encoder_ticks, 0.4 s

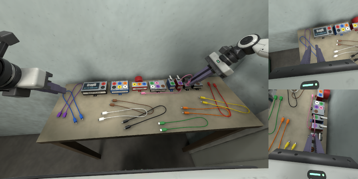R joints 99 58 -115 66 134 -73 -95, 536 -353 932, 5 52 -85, 100 1 7, 12. L joints 134 77 -121 139 81 -77 62, 411 291 1034, 47 0 -88, 0 -100 -1, 21. Torso joints 373. Base. Head -2 50. Camera 147 -3 1338, 65 -3 -76, -4 -100 0
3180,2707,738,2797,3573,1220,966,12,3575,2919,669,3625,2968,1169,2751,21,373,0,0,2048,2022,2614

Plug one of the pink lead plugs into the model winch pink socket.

3162,2693,721,2778,3589,1239,944,0,3573,2913,669,3620,2969,1171,2751,21,373,0,0,2048,2022,2614
